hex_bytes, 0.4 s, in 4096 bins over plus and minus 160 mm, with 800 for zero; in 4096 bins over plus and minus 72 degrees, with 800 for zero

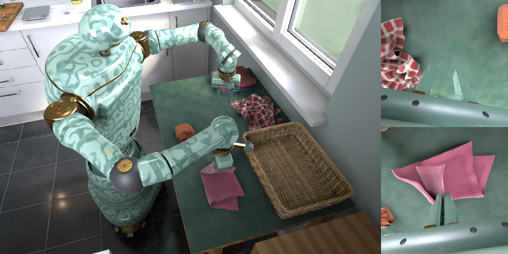R 86 741 506, -1 100 7, 20 7 -98, 3. L 133 708 838, 0 100 1, -98 0 18, 36. Base. Camera 840, -1 72 69, 100 2 0

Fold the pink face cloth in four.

7FAA87A268247FB7FEF3B800800800800800800ACD800800800
